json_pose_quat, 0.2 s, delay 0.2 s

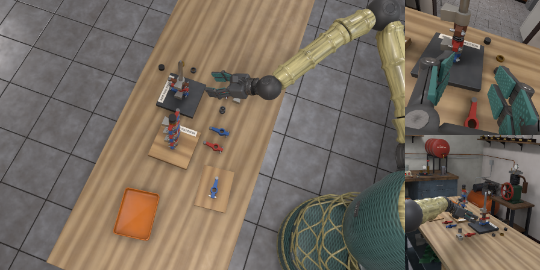R 846 -257 114, 87 -2 -50, -2 -100 0, 61. Camera 689 436 1364, 9 -36 -93, -94 -35 4
{"arm": {"position": [0.846, -0.257, 0.114], "rotation": [0.005, 0.865, -0.009, 0.501], "gripper": 0.061}}

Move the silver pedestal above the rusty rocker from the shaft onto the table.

{"arm": {"position": [0.911, -0.216, 0.167], "rotation": [0.003, 0.865, -0.005, 0.501], "gripper": 0.070}}
